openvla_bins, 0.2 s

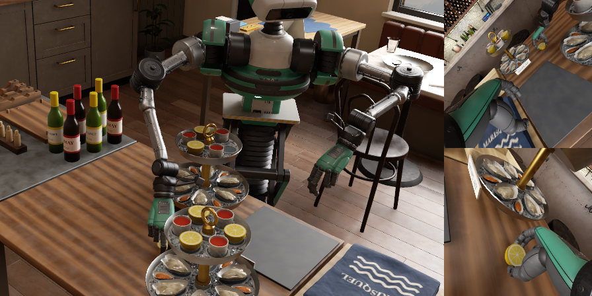R -162 282 1653, -9 88 47, 6 47 -88, 44, tips 15 16 125, 24 75 125, 6 76 125, -10 40 62, -21 39 56. L 292 114 1653, -9 88 47, 75 -25 61, 50, tips 15 -14 125, 24 -79 125, 6 -79 125, -10 -40 66, -21 -39 60. Base. Camera 1061, 9 -88 -46

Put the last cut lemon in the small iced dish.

128 128 128 128 128 128 77 128 128 128 128 128 128 128 128 128 128 128 126 128 128 128 128 128 128 128 128 128 135 128 128 128 128 128 128 128 128 128 128 128 128 128 128 128 128 128 128
